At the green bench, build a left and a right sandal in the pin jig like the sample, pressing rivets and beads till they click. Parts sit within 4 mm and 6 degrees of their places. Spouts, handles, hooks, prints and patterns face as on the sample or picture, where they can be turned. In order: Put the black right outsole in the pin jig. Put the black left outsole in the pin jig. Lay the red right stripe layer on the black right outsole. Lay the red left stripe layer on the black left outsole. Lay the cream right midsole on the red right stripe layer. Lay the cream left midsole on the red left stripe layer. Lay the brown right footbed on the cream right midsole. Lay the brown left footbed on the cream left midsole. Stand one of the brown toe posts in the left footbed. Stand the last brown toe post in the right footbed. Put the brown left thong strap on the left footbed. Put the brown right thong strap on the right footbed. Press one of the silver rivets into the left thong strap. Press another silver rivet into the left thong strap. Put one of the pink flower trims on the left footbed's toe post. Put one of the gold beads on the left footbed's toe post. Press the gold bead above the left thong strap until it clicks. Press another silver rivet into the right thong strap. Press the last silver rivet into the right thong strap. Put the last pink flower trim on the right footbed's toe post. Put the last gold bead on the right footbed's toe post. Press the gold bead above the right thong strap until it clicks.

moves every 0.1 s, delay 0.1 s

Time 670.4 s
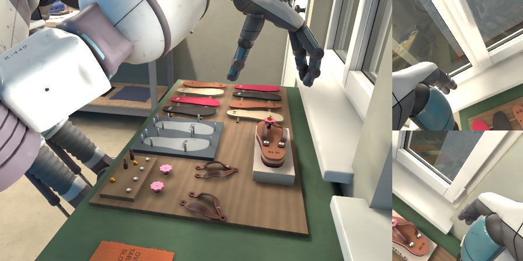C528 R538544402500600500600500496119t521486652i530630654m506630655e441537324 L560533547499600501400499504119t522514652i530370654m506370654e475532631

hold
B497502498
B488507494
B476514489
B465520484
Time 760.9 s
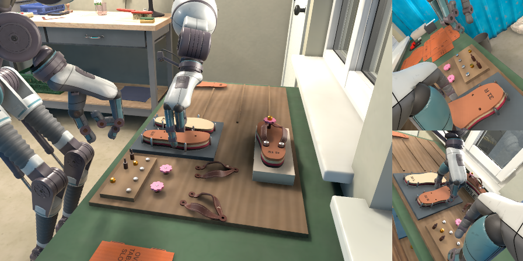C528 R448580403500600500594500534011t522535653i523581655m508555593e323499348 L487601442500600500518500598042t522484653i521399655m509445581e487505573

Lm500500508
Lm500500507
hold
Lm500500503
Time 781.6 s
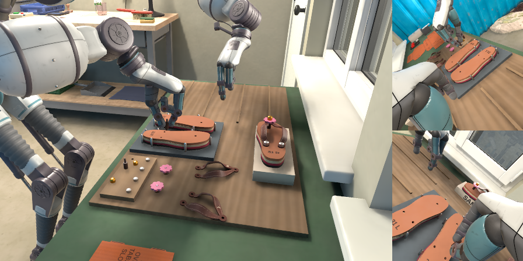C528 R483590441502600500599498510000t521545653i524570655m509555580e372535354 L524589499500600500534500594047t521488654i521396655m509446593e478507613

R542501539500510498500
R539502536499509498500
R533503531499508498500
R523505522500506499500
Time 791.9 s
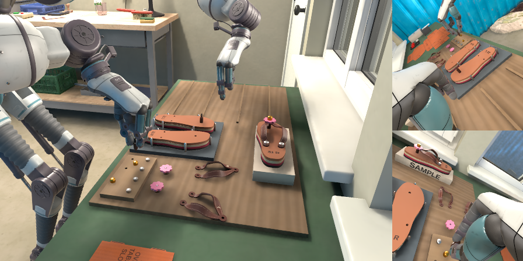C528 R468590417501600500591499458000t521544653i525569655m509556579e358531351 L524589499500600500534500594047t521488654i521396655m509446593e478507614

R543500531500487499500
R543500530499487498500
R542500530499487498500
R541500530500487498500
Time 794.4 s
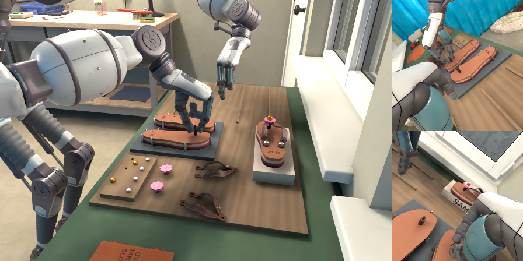C528 R500595441503600498600496491000t522544653i525569655m509556578e389547364 L524589499500600500534500594047t521488654i521396655m509446593e478507614

hold
hold
R500503500
R500505500t503517494i502484494m500500501
R500508499t504519493i503482493
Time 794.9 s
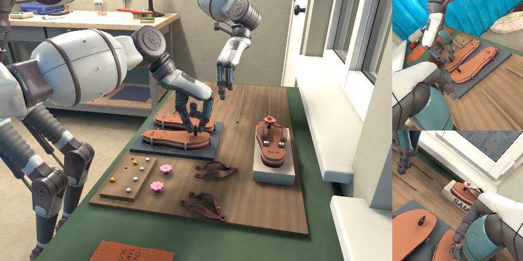C528 R500595441504600498600496491000t522544653i525569655m509556578e388547364 L524589499500600500534500594047t521488654i521396655m509446593e478507614

R500510499
R500511499i503481493
R500511499500501501500t503518494
hold
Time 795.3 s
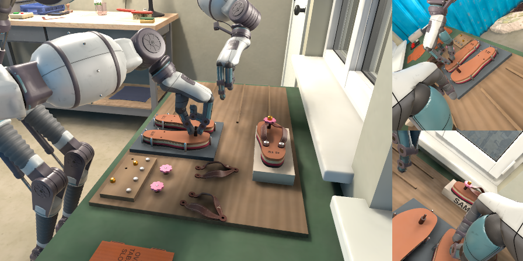C528 R500597441504600498600496491000t522545652i525569655m509556579e388547364 L524589499501600500534500594047t521488654i521396655m509446593e478507614

hold
Rt502518494m500500499
hold
Rt502520493i504479491
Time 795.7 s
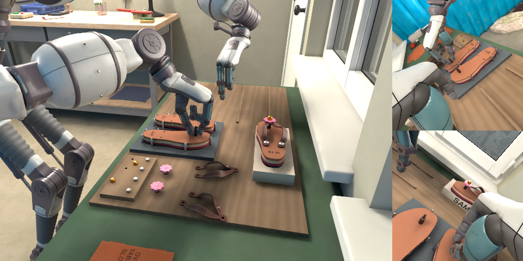C528 R500597441504600498599496491000t521545652i525569655m509556579e388548364 L524589499501600500534500594047t521488654i521396655m509446593e478507614

R500506499t503521493i504478491
R500503499t502516495i503483494
R500502499t501506498i501494498
Rt500500499i500501500
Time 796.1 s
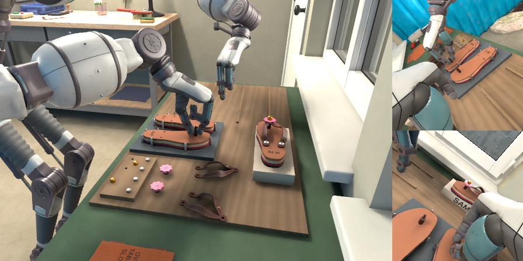C528 R500597441503600498599497491000t521544653i525569655m509556578e388547364 L524589499500600500534500594047t521488654i521396655m509446593e478507614

Rt500499500
Ri500501500
Rt500499500
Rt500498500i499503500
Rt500493500i498509499m500498503
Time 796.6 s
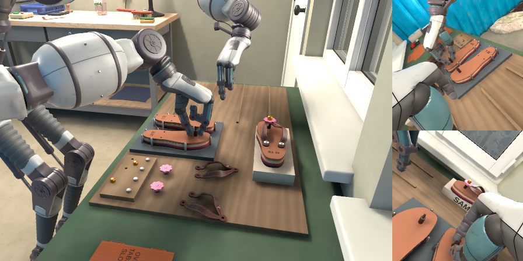C528 R500597441503600498599497490001t521542652i525571655m509556578e388548364 L524589499500600500534500594047t521488654i521396655m509446593e478507614

Rt501490500i498513499m500499505
Rt501489501i499510500m500499510
Rt501490501i500503501
Rm500500504
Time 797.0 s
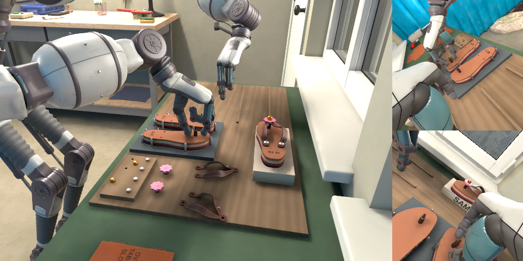C528 R500597441503600498599497490013t521535652i523582654m509554584e388547364 L524589499500600500534500594047t521488654i521396655m509446593e478507614

Rt500494501i500498500m500500503
Rt500496501m500500503
Rt500497501
Rt500498501m500500503
hold
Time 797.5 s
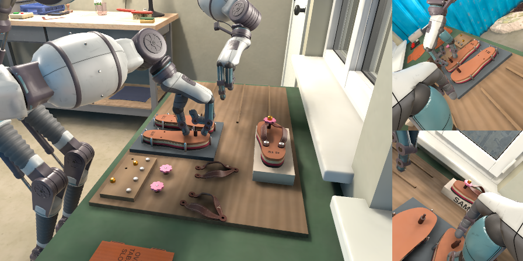C528 R500597441503600498599497490016t522531654i523581655m509554593e389547364 L524589499500600500534500594047t521488654i521396655m509446593e478507614

Rt500499501
hold
Rt500499500
Rt499500500
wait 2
R500496500
R500491500t500501500
R501484499500499499500t500502500
R501482496500498500500t500503499
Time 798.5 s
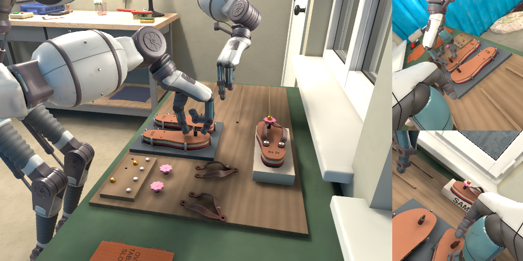C528 R500595441503600498599497490015t521531654i523581655m509554593e389547364 L524589499500600500534500594047t521488654i521396655m509446593e478507614

R501481484500492500500
R502484471500486501500t500499500i499502500
R503489458500479501500t500495500i499506500
R504495454500477501500t500492500i499509500
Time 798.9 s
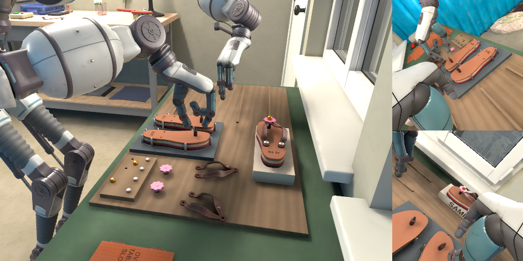C528 R501588435503600498600497501013t521534653i523581655m509554593e385541360 L524589499500600500534500594047t521488654i521396655m509446593e478507614

R504498463500482501500t500490500i499511500
R503499478501490500500t500489500i499511500
R502500488501494500500t500488500i499511500
R501500489500494501500t500490500i499509500
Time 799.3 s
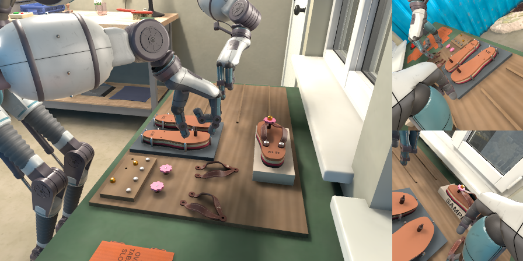C528 R502586420502600499596498527032t521521653i522595655m509554593e378533355 L524589498500600500534500594047t521488654i521396655m509446593e478507614

R501500489500494501500i500505500
R501500488500495500500
R501500489500495500500e497492497
R501500492500495500500e501478495
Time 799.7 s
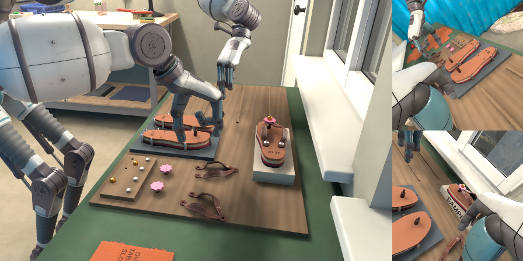C528 R503586416502600499594499534043t521514653i521602655m509554593e377532355 L524589499500600500534500594047t521488654i521396655m509446593e478507614

R501500493500496500500e504465493
R500499493e501472494
Re499487497
hold
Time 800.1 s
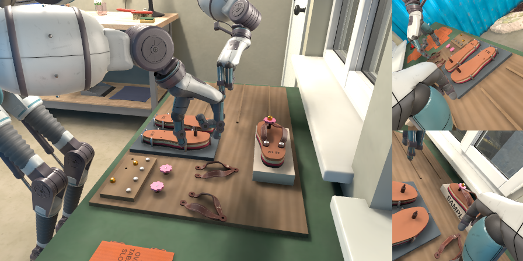C528 R503586413502600498592499539044t521514653i521602655m509554593e377521352 L524590499500600500534500594047t521488654i521396655m509446593e478507614

hold
hold
hold
R500501499500505500500
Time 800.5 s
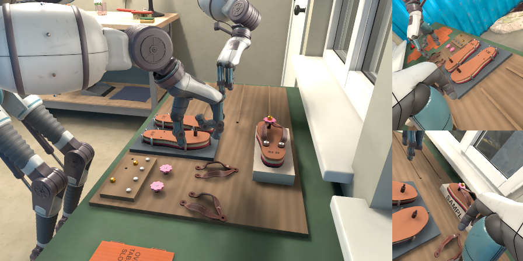C528 R503586413502600499592499539044t521514653i521602655m509554593e377521352 L524589499500600500534500594047t521488654i521396655m509446593e478507614

R500500498500512500500
R500500496500520500500
R501500494500528500500
R501500493501534499500
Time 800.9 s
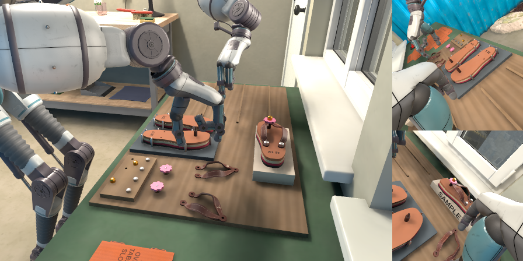C528 R503586411501600499598499519044t521514653i521602655m509554593e377521352 L524589499500600500534500594047t521488654i521396655m509446593e478507614

R502499493500537499500
R501500492500538499500
R502500492500539499500
R501500492500539499500e523509509
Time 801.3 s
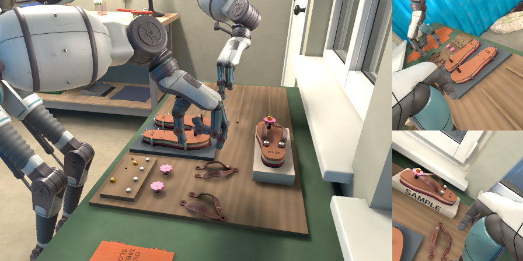C528 R504586408502600500592498460044t521514653i521602655m509554593e381526354 L524589499500600500534500594047t521488654i521396655m509446593e478507614

R501500492500539498500
R501499492500539497500
R500500492501539497500
R500501492502538497500
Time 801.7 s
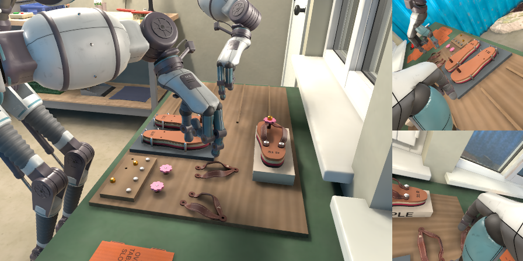C528 R504586405506600501562497422044t521514653i521602655m509554593e388529358 L524589499500600500534500594047t521488654i521396655m509446593e478507614

R500501492503538496500e526510515
R500501492504539496500e527495511
R500500492504539496500e528479508
R500499492505538497500e527470506
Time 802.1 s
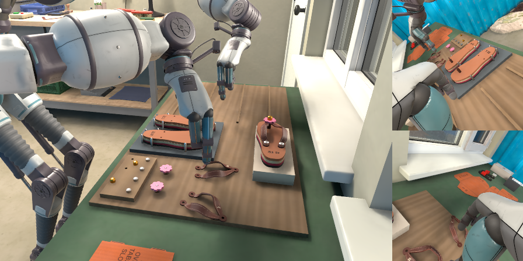C528 R504587401513599502512501401044t521514653i521602655m509554593e398532363 L524589499500600500534500594047t521488654i521396655m509446593e478507614

R500499492506538497500e523468505
R499499491507538497500e520470505
R500499491508538498500e519472506
R500499491509538499500e517473506
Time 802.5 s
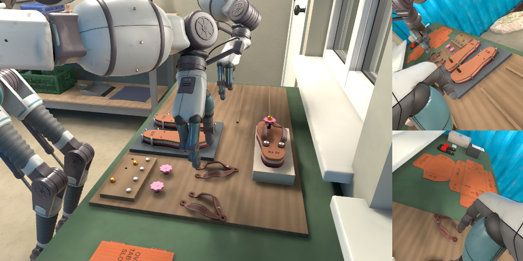C528 R505586398521598503453513412044t521514653i521602655m509554593e409518366 L524589499500600500534500594047t521488654i521396655m509446593e478507614

R501499492509538499500e515474506
R501499492509538500500e513476506
R501499492509537501500e509485505
R500499491510537502500e510489505
